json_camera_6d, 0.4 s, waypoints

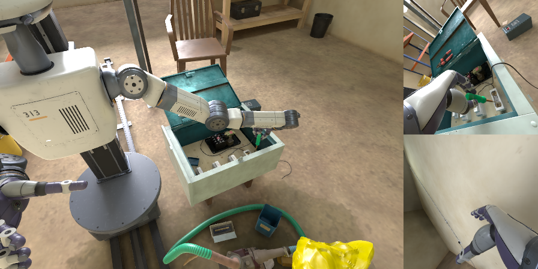R -209 107 291, 100 2 -7, -7 36 -93, 96, tips 15 -12 123, 21 106 124, 4 106 125, -13 107 122, -28 104 102. L 305 8 1081, -11 72 68, 57 61 -55, 12, tips 15 -33 125, 23 -57 125, 6 -61 126, -10 -41 62, -21 -40 56. Base. Camera 1200, -2 -70 -71
{"right": {"position": [-0.209, 0.107, 0.291], "rotation": [-0.008, -0.932, -0.363, -0.075, 0.363, -0.929], "gripper": 0.096, "thumb": [0.015, -0.012, 0.123], "index": [0.021, 0.106, 0.124], "middle": [0.004, 0.106, 0.125], "ring": [-0.013, 0.107, 0.122], "little": [-0.028, 0.104, 0.102]}, "left": {"position": [0.305, 0.008, 1.081], "rotation": [0.813, -0.329, 0.481, 0.572, 0.608, -0.550], "gripper": 0.012, "thumb": [0.015, -0.033, 0.125], "index": [0.023, -0.057, 0.125], "middle": [0.006, -0.061, 0.126], "ring": [-0.010, -0.041, 0.062], "little": [-0.021, -0.040, 0.056]}, "base": [0.000, 0.000, 0.000]}

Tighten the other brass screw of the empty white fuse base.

{"right": {"position": [-0.209, 0.107, 0.291], "rotation": [-0.008, -0.932, -0.364, -0.075, 0.363, -0.929], "gripper": 0.096, "thumb": [0.015, -0.012, 0.123], "index": [0.021, 0.106, 0.124], "middle": [0.004, 0.106, 0.125], "ring": [-0.013, 0.107, 0.122], "little": [-0.028, 0.104, 0.102]}, "left": {"position": [0.301, 0.016, 1.084], "rotation": [0.717, -0.408, 0.565, 0.689, 0.538, -0.486], "gripper": 0.000, "thumb": [0.014, -0.036, 0.124], "index": [0.023, -0.057, 0.125], "middle": [0.006, -0.058, 0.125], "ring": [-0.010, -0.041, 0.061], "little": [-0.021, -0.040, 0.055]}, "base": [0.000, 0.000, 0.000]}
